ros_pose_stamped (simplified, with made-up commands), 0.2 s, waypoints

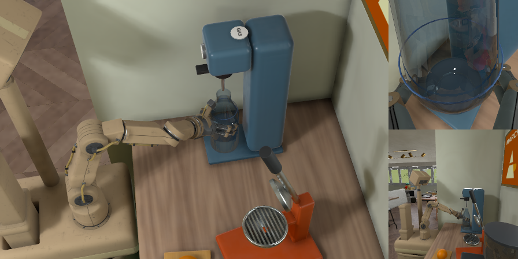R 499 130 145, 72 47 -51, 55 -84 0, 80, tips 0 -48 122, 10 45 123, -10 47 123. Camera 307 -906 1540, 6 59 -81, 98 -17 -5
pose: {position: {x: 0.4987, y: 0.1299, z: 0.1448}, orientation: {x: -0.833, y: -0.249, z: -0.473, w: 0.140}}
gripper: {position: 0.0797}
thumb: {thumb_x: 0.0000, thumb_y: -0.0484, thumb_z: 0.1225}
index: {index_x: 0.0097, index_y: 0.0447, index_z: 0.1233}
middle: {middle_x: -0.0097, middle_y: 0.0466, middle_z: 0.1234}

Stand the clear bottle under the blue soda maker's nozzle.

pose: {position: {x: 0.4988, y: 0.1291, z: 0.1420}, orientation: {x: -0.834, y: -0.249, z: -0.472, w: 0.140}}
gripper: {position: 0.0648}
thumb: {thumb_x: 0.0000, thumb_y: -0.0284, thumb_z: 0.1225}
index: {index_x: 0.0097, index_y: 0.0307, index_z: 0.1233}
middle: {middle_x: -0.0097, middle_y: 0.0326, middle_z: 0.1234}
